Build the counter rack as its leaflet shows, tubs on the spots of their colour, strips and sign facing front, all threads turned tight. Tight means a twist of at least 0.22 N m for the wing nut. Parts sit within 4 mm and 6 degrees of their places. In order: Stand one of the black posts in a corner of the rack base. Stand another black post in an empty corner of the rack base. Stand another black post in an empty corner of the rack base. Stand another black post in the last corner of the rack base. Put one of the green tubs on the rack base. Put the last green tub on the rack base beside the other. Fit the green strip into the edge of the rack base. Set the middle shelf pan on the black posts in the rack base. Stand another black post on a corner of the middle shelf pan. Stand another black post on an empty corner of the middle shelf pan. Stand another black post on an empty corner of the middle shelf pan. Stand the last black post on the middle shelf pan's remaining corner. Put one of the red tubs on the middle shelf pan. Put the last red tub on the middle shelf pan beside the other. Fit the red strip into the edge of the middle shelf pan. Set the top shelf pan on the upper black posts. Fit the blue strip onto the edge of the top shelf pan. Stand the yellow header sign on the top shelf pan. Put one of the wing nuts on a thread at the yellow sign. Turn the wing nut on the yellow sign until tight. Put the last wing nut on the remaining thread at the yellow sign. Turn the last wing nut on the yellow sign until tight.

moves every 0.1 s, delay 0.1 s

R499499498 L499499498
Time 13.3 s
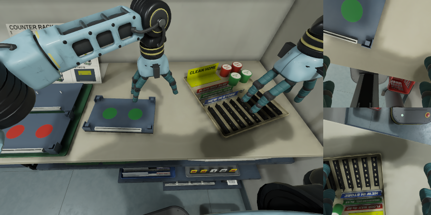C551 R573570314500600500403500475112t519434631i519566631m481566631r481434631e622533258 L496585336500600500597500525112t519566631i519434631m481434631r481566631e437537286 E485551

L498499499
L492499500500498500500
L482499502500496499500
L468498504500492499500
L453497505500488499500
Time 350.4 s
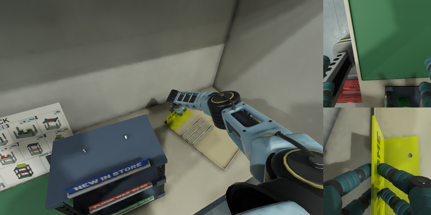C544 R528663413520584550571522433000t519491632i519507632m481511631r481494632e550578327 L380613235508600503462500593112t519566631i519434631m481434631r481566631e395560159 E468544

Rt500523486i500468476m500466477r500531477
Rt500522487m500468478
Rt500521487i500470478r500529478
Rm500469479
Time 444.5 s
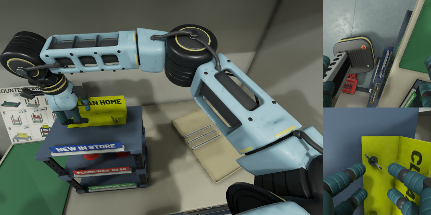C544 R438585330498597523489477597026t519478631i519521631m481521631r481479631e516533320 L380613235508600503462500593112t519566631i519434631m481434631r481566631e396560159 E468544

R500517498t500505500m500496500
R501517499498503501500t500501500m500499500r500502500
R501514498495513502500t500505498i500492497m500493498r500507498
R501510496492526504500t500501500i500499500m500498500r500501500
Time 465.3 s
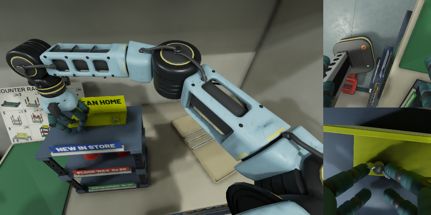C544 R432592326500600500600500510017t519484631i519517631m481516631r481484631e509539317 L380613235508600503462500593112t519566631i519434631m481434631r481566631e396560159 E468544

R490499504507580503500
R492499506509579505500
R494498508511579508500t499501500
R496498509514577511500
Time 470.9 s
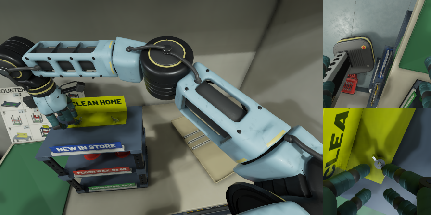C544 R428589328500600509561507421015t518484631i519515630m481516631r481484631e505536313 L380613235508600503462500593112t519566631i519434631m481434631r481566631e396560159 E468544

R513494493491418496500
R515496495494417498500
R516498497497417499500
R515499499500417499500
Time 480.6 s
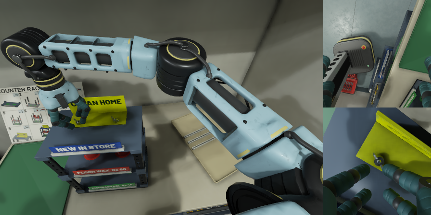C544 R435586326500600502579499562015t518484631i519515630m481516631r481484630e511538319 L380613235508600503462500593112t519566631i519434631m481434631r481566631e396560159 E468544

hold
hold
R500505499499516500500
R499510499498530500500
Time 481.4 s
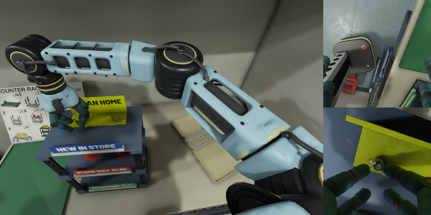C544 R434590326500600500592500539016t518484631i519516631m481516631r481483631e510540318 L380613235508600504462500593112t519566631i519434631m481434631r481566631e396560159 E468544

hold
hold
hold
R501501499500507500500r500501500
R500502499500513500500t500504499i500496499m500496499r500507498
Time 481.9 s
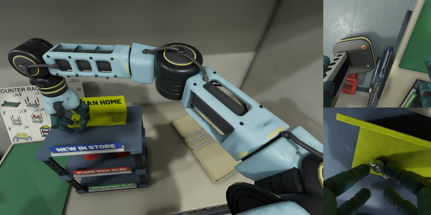C544 R434592326500600500593500537016t518484631i519516631m481516631r481483631e510541319 L380613235508600504462500593112t519566631i519434631m481434631r481566631e396560159 E468544

R499503499500517500500t500502500i500498501m500498501r500502500
R499502499500516500500t500504499i500495499m500495499r500506498
R499501499500515500500t500506497i500490496m500491496r500510496
R499500499500513500500t501499500i500500501m500501500r500499500
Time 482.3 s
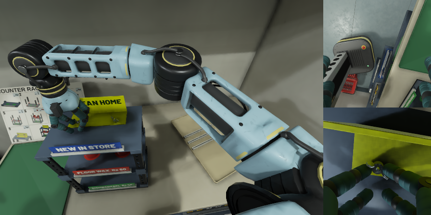C544 R433592326500600500597500524012t518486631i519514631m481513631r481487631e510541318 L380613235508600503462500593112t519566631i519434631m481434631r481566631e396560159 E468544

R499500499500513500500i500501501
R499500499500513500500
R500500499500514501500t501499501
R500500499500514501500i500499500r500498501
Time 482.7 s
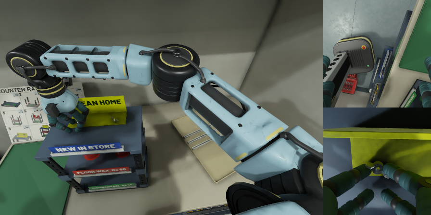C544 R432592325500600500600500510013t518486631i519515631m481513630r481488630e509541317 L380613235508600503462500593112t519566631i519434631m481434631r481566631e395560159 E468544

R500500500500514500500
R499500500500513500500
R500500500500511500500
R500500499500508500500t501501500i500498499
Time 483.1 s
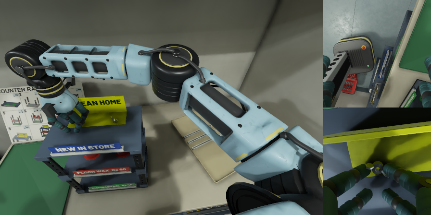C544 R432592326500600500600500496015t518485631i519516632m481514631r481486631e508541317 L380613235508600503462500593112t519566631i519434631m481434631r481566631e395560159 E468544

R501500499500507500500i500497499
R501500500500506500500
R501500500500506500500t502501500
R501500499500505500500
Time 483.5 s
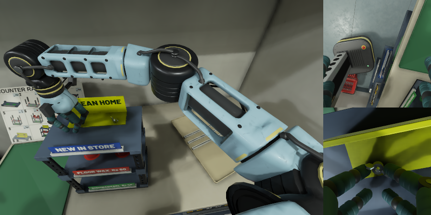C544 R432592326500600500599500489015t518485631i519516631m481514631r481486631e508541317 L380613235508600503462500593112t519566631i519434631m481434631r481566631e395560159 E468544

R501500499500505500500i500496499
R501501499500505500500
R502499500500500500500
Ri500495499
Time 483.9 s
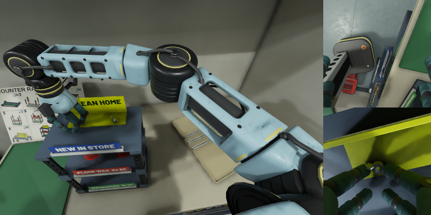C544 R431592326500600500599500484015t518485632i519516632m481514631r481486631e508541316 L380613235508600504462500593112t519566631i519434631m481434631r481566631e396560159 E468544

Rt503502499
Ri500495498
R502500499
Rt502500499i500497498m500503501r500498500
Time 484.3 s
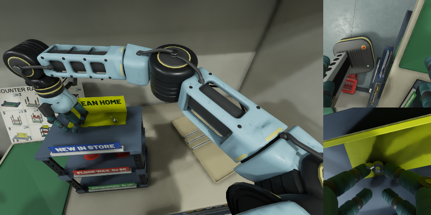C544 R431592326500600500599500486014t519485631i519515632m481514631r481486631e508541317 L380613235508600503462500593112t519566631i519434631m481434631r481566631e396560159 E468544

R503500499500494500500
R504500499500485501500t502499499
R506499499500474501500i500498499m500501500
R507497499500468501500
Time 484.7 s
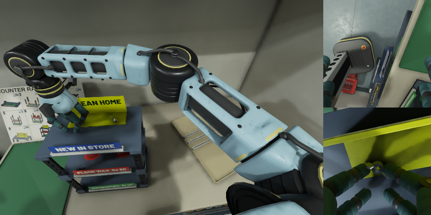C544 R432592325500600500600500491015t519484631i519515631m481516631r481484631e508541317 L380613235508600504462500593112t519566631i519434631m481434631r481566631e396560159 E468544

R507493499500469500500i500499499
R506488500500475500500t499500500
R504487499500483500500t498500501i500501500
Ri500502501
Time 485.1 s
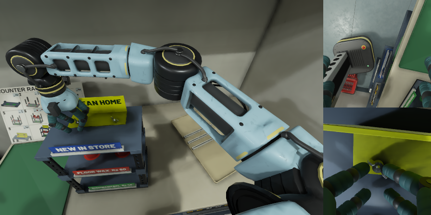C544 R433591325500600500597500523014t520484630i519514630m481517631r481484631e510540318 L380613235508600503462500593112t519566631i519434631m481434631r481566631e396560159 E468544

hold
hold
hold
R503493500t500498500i500503500m500502500r500498500
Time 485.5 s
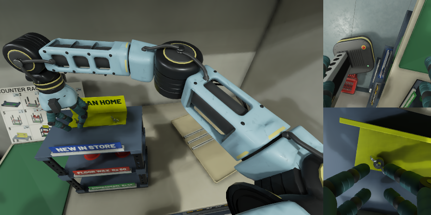C544 R433589325500600500595500530016t519484631i519516631m481517631r481484631e510539318 L380613235508600504462500593112t519566631i519434631m481434631r481566631e396560159 E468544

R507486500500501500500t500486500i500514500m500514500r500486500
R519478502499505500500t500484500i500517500m500516500r500483500
R535475504499510500500
R555476507499515500500
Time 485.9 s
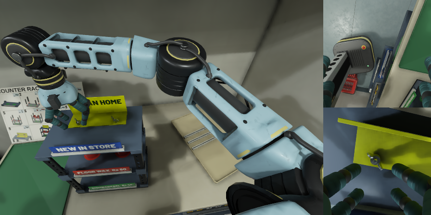C544 R436585326500600500596500528042t519470631i519528631m481528631r481471632e512538319 L380613235508600504463500593112t519566631i519434631m481434631r481566631e396560159 E468544

R571479509498519499500
R581484511498522499500t500499500i500501500
R586490511497524499500
R588496510497525499500
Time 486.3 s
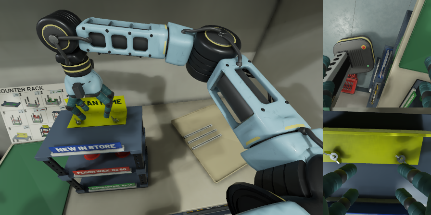C544 R455579329499600499600501509050t519467631i519533631m481533631r481467631e529535326 L380613235508600504463500593112t519566631i519434631m481434631r481566631e396560159 E468544

R588501510497525499500
R588507510497525499500e584509499
R588512510497524499500e582513492
R587518510497524499500e582516484
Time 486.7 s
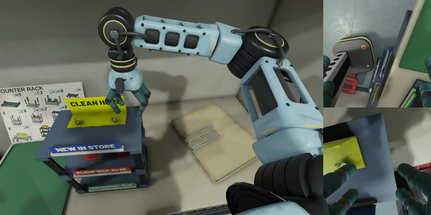C544 R481579332498600497599502483050t519467631i519533631m481533631r481467631e555536330 L380613235509600504463500593112t519566631i519434631m481434631r481566631e395560159 E468544

R586523510497524499500
R584528510497523499500
R583532509497523499500
R581536509498522499500
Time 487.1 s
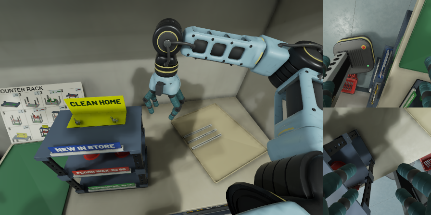C544 R506586335496600495592502460050t519467631i519533631m481533631r481467631e580542324 L379613235508600504462500593112t519566631i519434631m481434631r481566631e395560159 E468544

R579540508498522499500
R576544508498521500500
R574546507498521500500
R567545507499519500500
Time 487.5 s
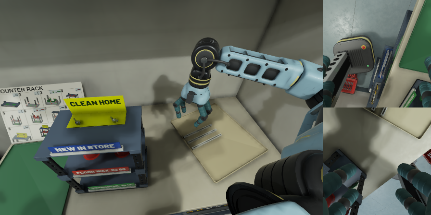C544 R532600339494600494578501438050t519467631i519533631m481533631r481467631e603552306 L379612235508600504462500593112t519566631i519434631m481434631r481566631e395560159 E468544

R559541506499516499500
R545532504500513499500
R532523503500509499500
R519514501
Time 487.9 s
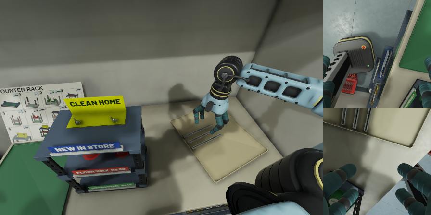C544 R546610340493600494569500427050t519467631i519533631m481533631r481467631e609554297 L379612235508600503462500593112t519566631i519434631m481434631r481566631e394560160 E468544

R510507500
hold
hold
hold
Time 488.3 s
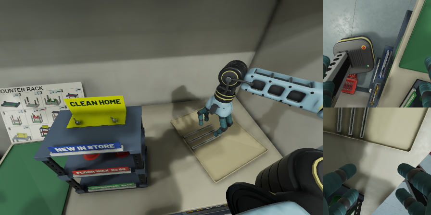C544 R550612341494600494567500425050t519467631i519533631m481533631r481467631e611555294 L379613235508600503462500593112t519566631i519434631m481434631r481566631e395560160 E468544

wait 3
R499499499
hold
hold
R500500498
hold
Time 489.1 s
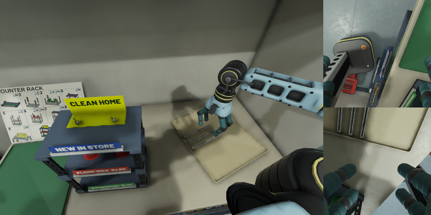C544 R550612341494600494567500425050t519467631i519533631m481533631r481467631e611554294 L379613235508600503462500593112t519566631i519434631m481434631r481566631e395560160 E468544

hold
hold
hold
hold
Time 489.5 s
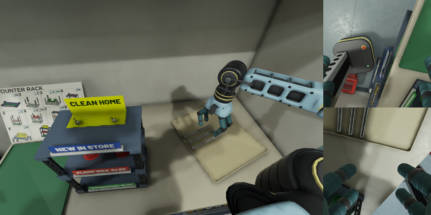C544 R549612341494600494567500425050t519467631i519533631m481533631r481467631e611555294 L379613235508600503462500593112t519566631i519434631m481434631r481566631e395560160 E468544

hold
hold
hold
hold
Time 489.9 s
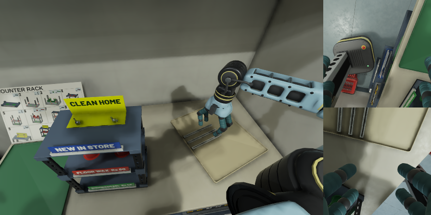C544 R549612341494600494567500425050t519467631i519533631m481533631r481467631e611555294 L379613235508600503462500593112t519566631i519434631m481434631r481566631e395560160 E468544

done
